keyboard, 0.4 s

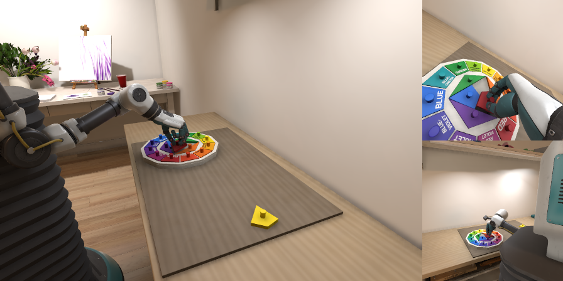R -137 348 812, 4 99 13, 96 -8 27, 6, tips 15 37 124, 23 58 126, 6 59 125, -10 40 64, -21 39 57. Base. Camera 407, -1 39 92, 100 3 0

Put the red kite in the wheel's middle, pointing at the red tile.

> a1 f6 s3 k2 x2
